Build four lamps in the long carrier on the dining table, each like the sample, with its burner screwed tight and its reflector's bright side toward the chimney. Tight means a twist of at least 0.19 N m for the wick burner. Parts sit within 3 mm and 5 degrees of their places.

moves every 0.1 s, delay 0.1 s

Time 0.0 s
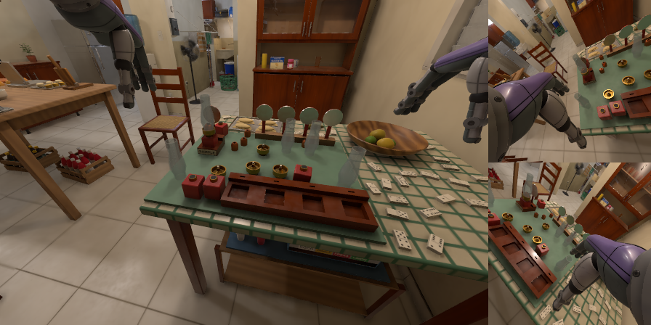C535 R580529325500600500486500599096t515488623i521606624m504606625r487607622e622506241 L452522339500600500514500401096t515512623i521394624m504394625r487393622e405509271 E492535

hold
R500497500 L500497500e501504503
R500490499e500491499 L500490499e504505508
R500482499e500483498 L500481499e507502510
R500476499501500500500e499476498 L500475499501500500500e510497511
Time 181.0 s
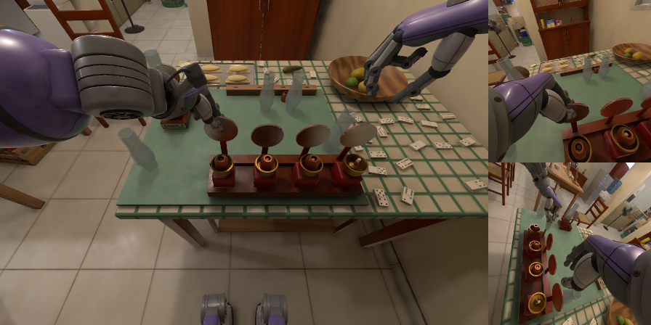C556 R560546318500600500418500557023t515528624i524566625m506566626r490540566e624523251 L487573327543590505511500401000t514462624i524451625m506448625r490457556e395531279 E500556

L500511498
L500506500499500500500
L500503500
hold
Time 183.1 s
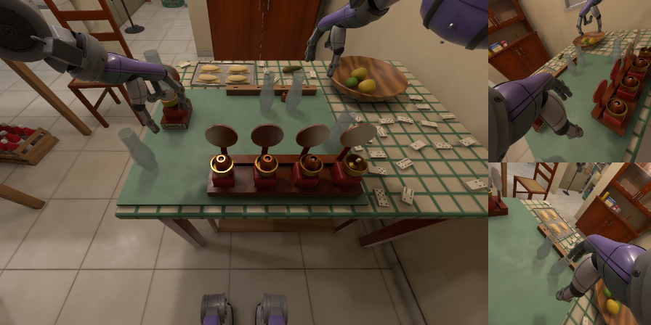C556 R550563376500600499466501594072t514503624i524590626m506590626r490541566e597523289 L457567327518597487445500417072t515498624i524411626m506410625r490460565e382526260 E500556

R493515544501514500500 L445504501510541508500
R495518536501512500500 L450510501510537506500
R496521524501508499500 L461517501509529504500
R498521513501504499500 L476519500506519502500
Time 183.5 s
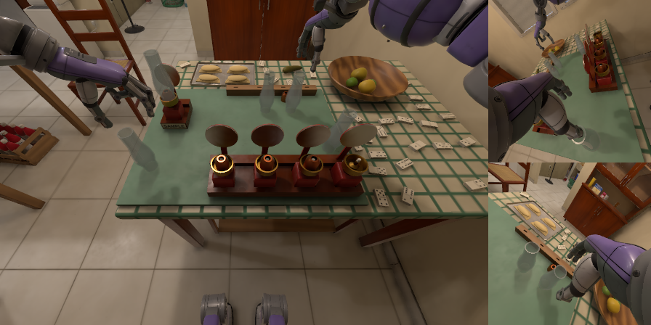C556 R547569393500600499483501599072t514503624i524590626m506590626r490541566e579525300 L434569328503600495409500458073t515497624i524410625m506409625r490460566e381528256 E500556

R500516506 L490517499
R501510502 L498512500500502501500
L500506500
hold
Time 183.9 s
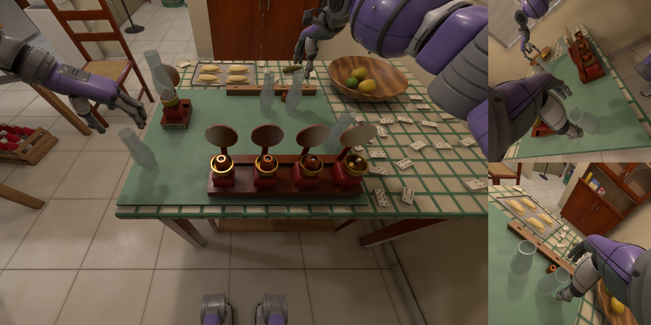C556 R547576396501600500487500599072t514503624i524590626m506590626r490541566e574529302 L428576328501600500404501474072t515497624i524410625m506409625r490460566e380531256 E500556

hold
R500502500t501501500 L501502500t500499500m500501500
R499512500t501506500i500494500m500494500 L500512500t500493500i500506500m500506500
R499523500t500512500i500489500m500488500e500508499 L500523500t500488500i500512500m500512500
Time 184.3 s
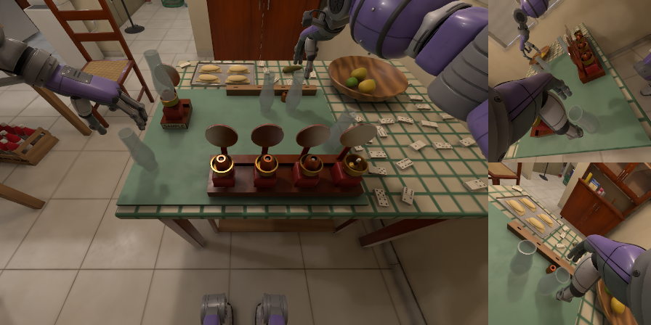C556 R547577396501600500487500599072t515503624i524590626m506590626r490541566e574529302 L428577328500600500404500474072t515497624i524410625m506409625r490460566e380531256 E500556

R499525500t500512500i500489500m500488500 L499525501t500488500i500512500m500512500e500502500
R500517501t500511500i500488500m500488500 L500517501t500489500i500512500m500512500
R500510500t500510500i500488500m500487500 L500508500t500490500i500512500m500512500
Rt500509500i500488500m500487500 Lt500491500i500512500m500512500
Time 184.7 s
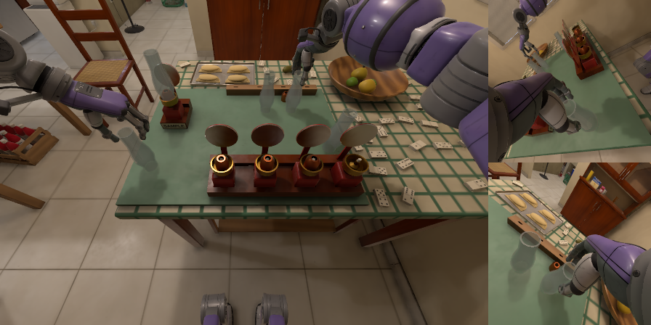C556 R547585396500600500487500599047t515515624i524578626m506577626r490541566e573532302 L428585328500600500404500474046t515484624i524423626m506423625r490460566e381532256 E500556

Rt500509500i500494500m500494500 Lt500491500i500506500m500505500
Rt500499500i500497500 Lt500502500i500501500m500505500
Rt500504499i499497499m500497498r500500499 Lt501496499i499503499m500502499r500500499
R500499500t501510497i499494498m500494497r500500497 Lt501490498i499506498m500505498r500500497
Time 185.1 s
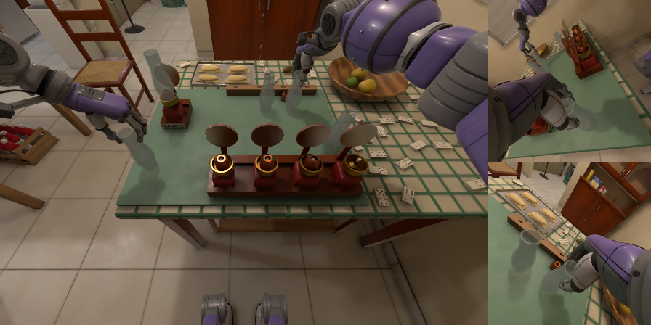C556 R547586396501600500487500599032t515521625i524569626m506568626r490541566e573533302 L428586328500600500404500474033t514479625i524431626m506431626r490460566e380532256 E500556

R500494499t501515497i499493498m500493497 L500496500t501486497i499506498
R500486498r500500497 L501490500t501490498i500505499m500503499r500500497
R499475491500498500500t501515497i499492498m499493498r500500497 L503480499t501489498i500506499m500504499r500500497
R499466482500495500500 L507473498500499500500m500505498
